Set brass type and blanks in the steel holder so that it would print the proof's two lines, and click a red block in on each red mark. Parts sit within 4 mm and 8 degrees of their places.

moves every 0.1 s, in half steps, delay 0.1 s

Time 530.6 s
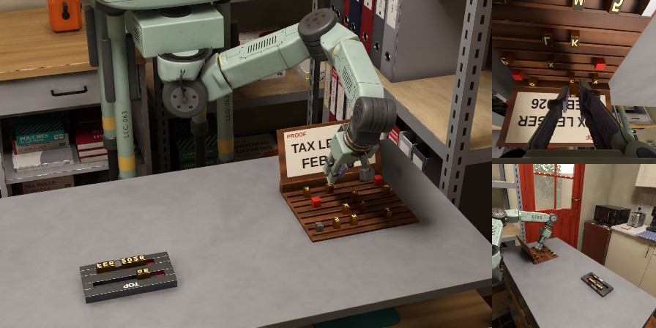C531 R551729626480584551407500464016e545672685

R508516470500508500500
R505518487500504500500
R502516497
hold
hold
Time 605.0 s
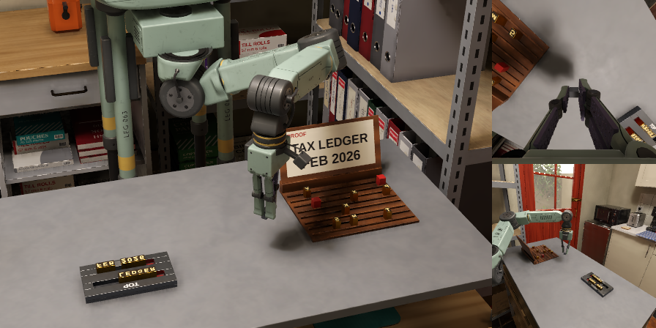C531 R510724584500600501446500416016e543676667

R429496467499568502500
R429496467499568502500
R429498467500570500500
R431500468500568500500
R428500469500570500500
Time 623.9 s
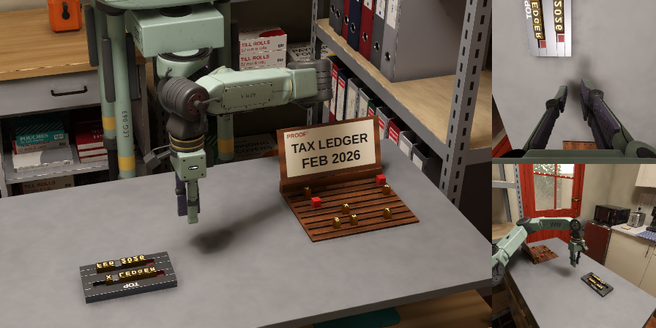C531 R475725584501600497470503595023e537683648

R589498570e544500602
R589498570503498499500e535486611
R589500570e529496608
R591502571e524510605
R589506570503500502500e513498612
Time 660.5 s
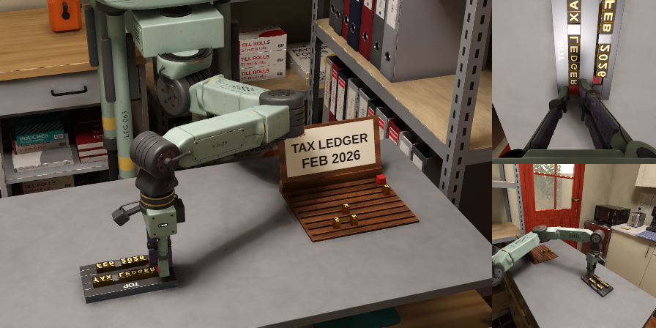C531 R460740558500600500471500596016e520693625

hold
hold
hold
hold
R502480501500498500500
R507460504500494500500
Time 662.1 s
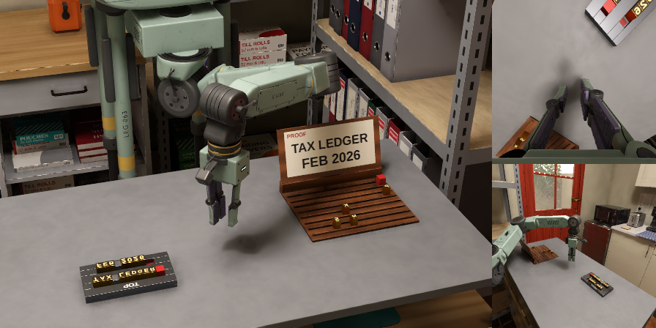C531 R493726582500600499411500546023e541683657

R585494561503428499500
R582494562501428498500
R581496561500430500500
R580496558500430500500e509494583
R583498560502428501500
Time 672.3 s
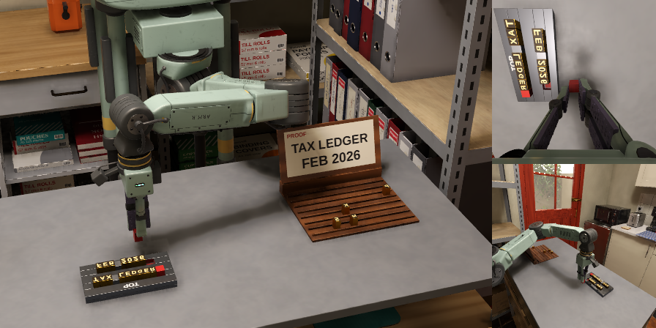C531 R447733581500600500471500596016e522687629

R500512500
R500510500
R500510500
R500512500
R500512500
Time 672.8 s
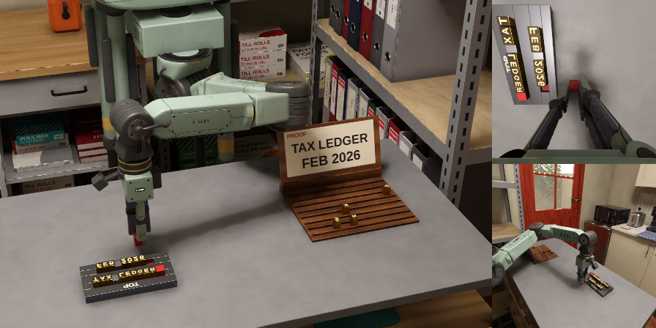C531 R447736581500600500471500596016e523689629

R500512500
R500512500
R500512500
R500510500
R500510500
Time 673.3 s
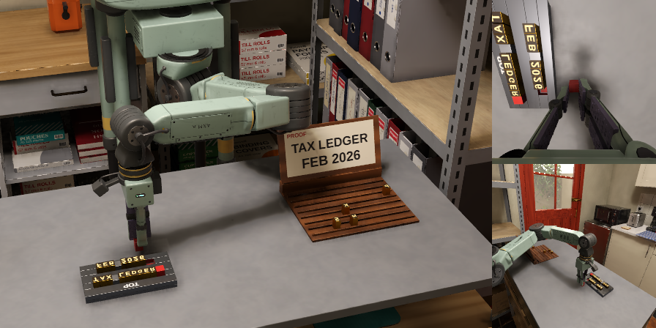C531 R447739581500600500471500596016e523690629

R500508500
R500506500
R500506500
R500506500
R500506500
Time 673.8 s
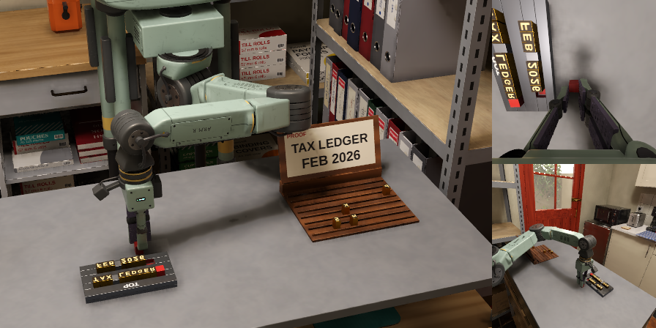C531 R447741581500600500471500596016e523691629

R500506500
R500500500
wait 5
R500500500500500500510
R500500500500500500507
hold
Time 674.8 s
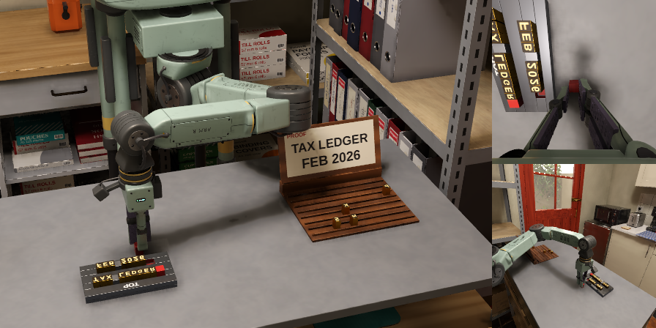C531 R447742581500600500471500596017e523691629

hold
hold
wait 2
R498502499500498500500
R498504499500496500500
hold
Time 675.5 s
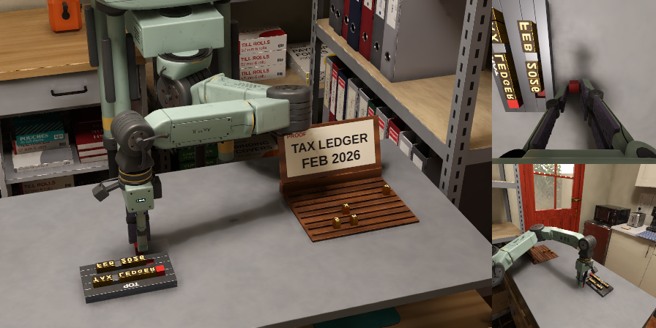C531 R447742581500600500470500596023e523691629

R500502500
hold
R500502500500500500486
hold
hold
hold
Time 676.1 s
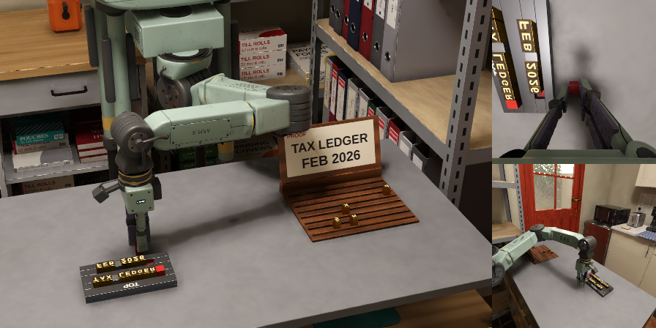C531 R447742581500600500470500595017e523692629

hold
hold
hold
hold
R500484500
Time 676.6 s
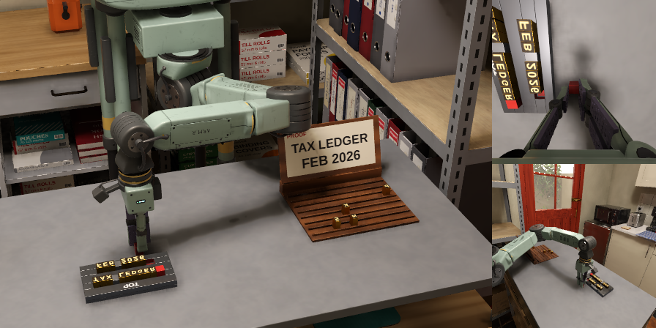C531 R447742581500600500470500595016e523692629

R500468500
R500454500
R502450497
R512458479
R519470462500502500500
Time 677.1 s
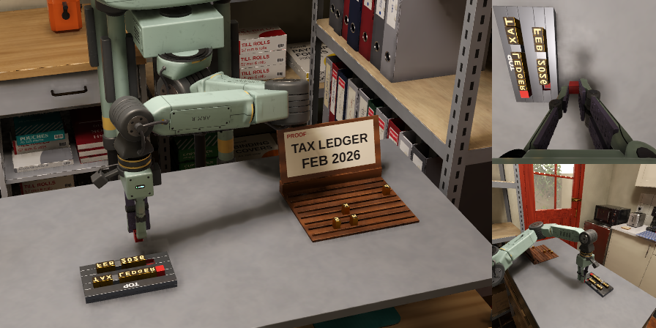C531 R447733580500600500470500595016e522687629

R525486450
R528496449
R522506460
R517512470
R509516484498502499500
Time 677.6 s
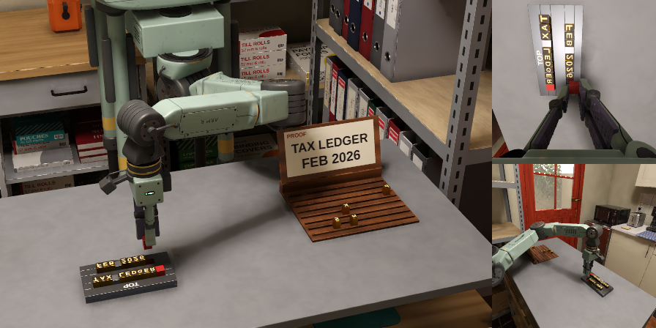C531 R454730569500600500470500596016e520687627

R503516495
hold
R500502500
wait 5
R500502500
R499506502497500501500
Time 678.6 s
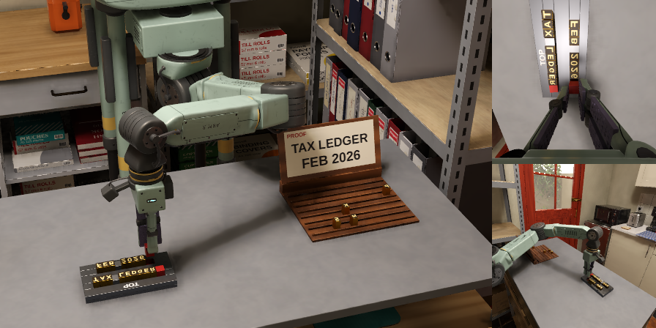C531 R454733567500600500471500596016e520688627

R499508502494500499500
R499508502494500499500
R499510502494500499500
R499512502494500499500
R499510502495500497500
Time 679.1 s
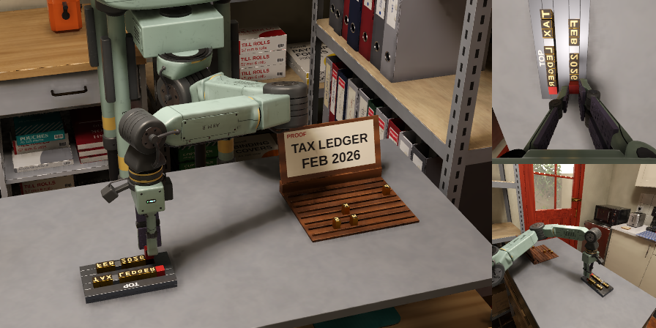C531 R454735568501600495471505596016e522689628

R500510500
R500510500
R500512500
R500510500502500501500
R500510500503500502500
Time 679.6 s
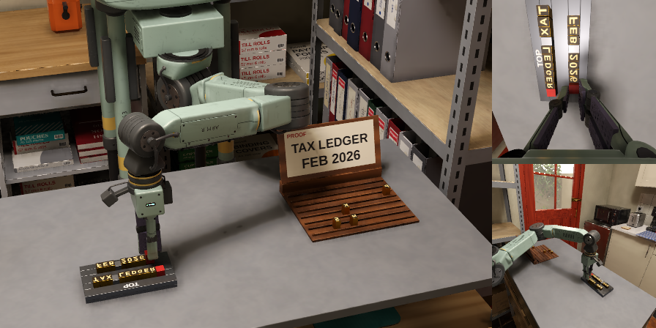C531 R454738568502600493471507596016e522689628

R501510498505500503500
R500510500504500500500
hold
R500502500502500501500
hold
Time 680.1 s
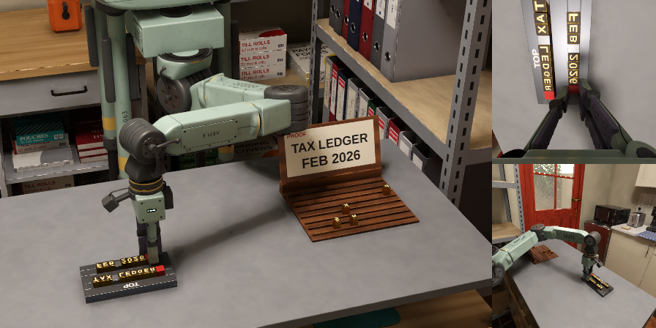C531 R454740568501600496471504596016e522691628

hold
R500506500504500500500
R501510498506500501500
R501514498
R501518498
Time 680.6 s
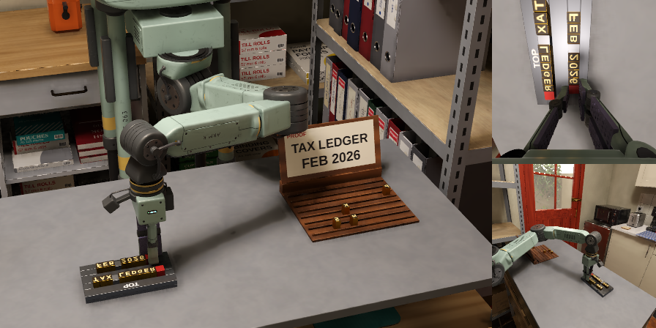C531 R454740567500600499471501596016e521691627

R500520500
R500524500503500499500
hold
hold
hold
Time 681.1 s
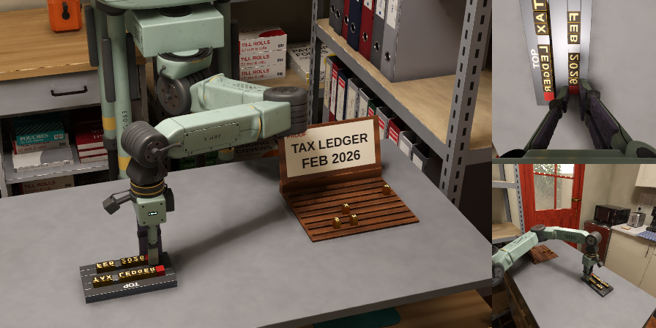C531 R454740567499600499471501596016e522692627

R500516500
R500510500
R500506500
R500500500
R500498500
R500496500
hold
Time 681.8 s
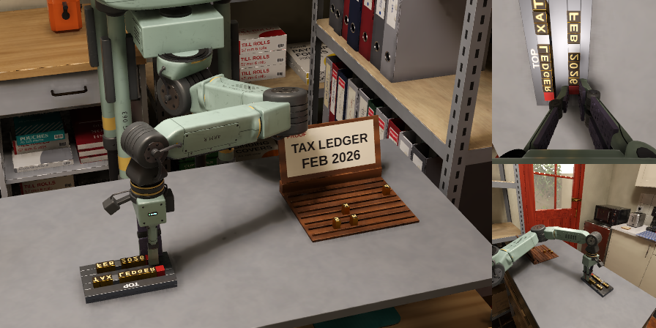C531 R454740567500600500471500596016e521692627

hold
hold
R500500500
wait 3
R500500500500500500510
R500500500500500500507
hold
hold
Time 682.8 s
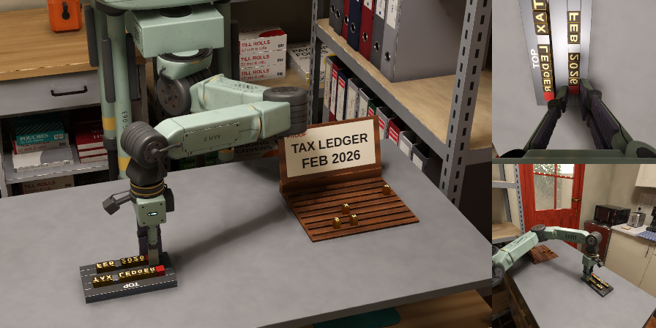C531 R454740567500600500471500596022e521692627

hold
hold
R500480500500500500540
R500458500500498500540
R494434503500500500540
R485420506500500500540
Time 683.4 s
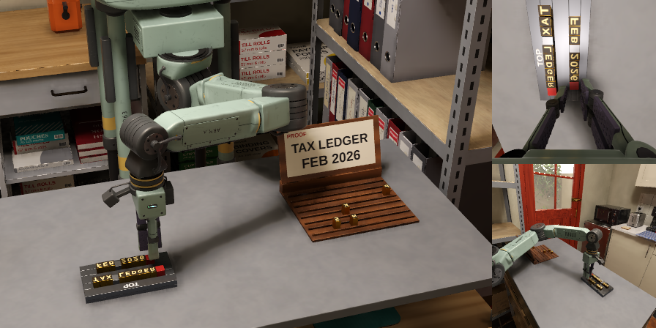C531 R454736567500600500471500596023e521690627

R474412513500500500540
R465416517500500500540
R463434516501500498540
R466450516501500498540
R474468513500500500540
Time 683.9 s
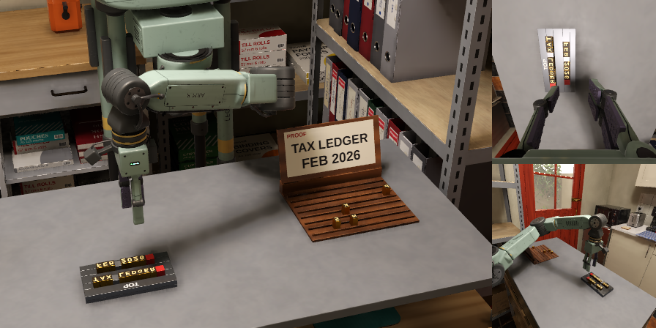C531 R446714571500600500471500596056e514679626

R481478510500500500540
R490490506500500500540
R497496501500500500540
R501500498500500500533
hold
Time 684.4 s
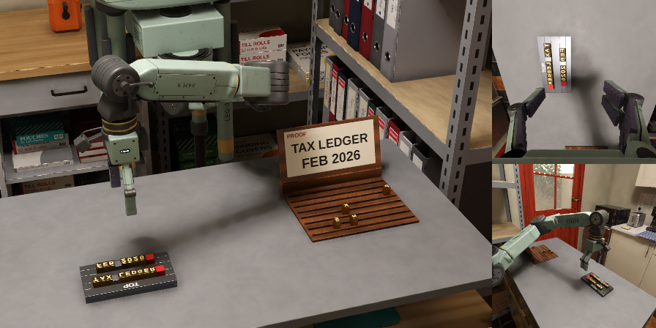C531 R443710573500600500471500596095e511675626

hold
hold
hold
hold
hold
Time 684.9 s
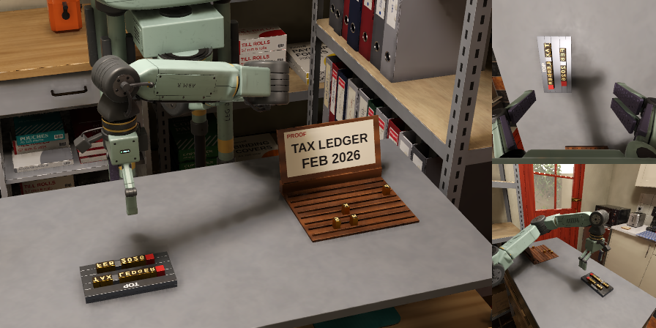C531 R443710573500600500471500596120e511675626

hold
hold
hold
hold
hold
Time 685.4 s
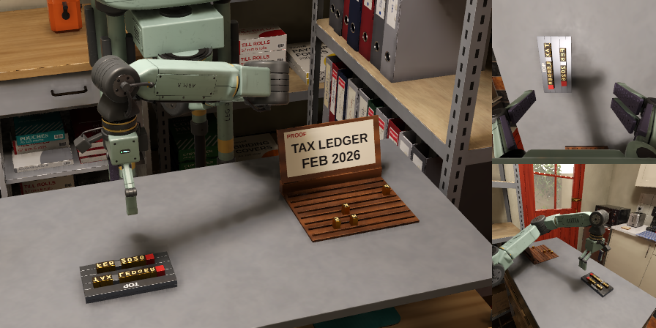C531 R443710573500600500471500596120e511675626

done
